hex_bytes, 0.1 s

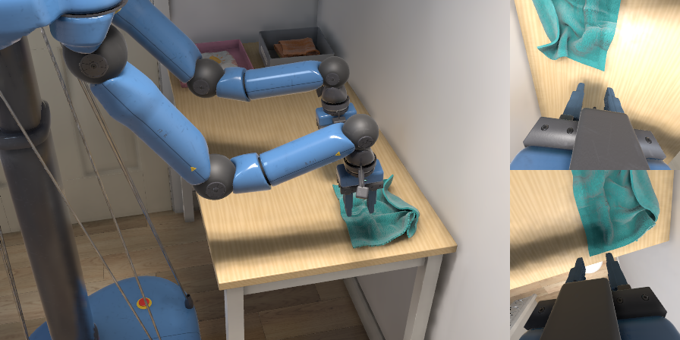R 236 981 1175, 9 99 9, 99 -10 11, 41. L 211 981 1402, 11 99 -4, -99 11 -12, 40. Base. Camera 1093, 0 60 80, 100 0 0

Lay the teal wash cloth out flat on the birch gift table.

8008008008008008009198008008008008008009468017B07FC
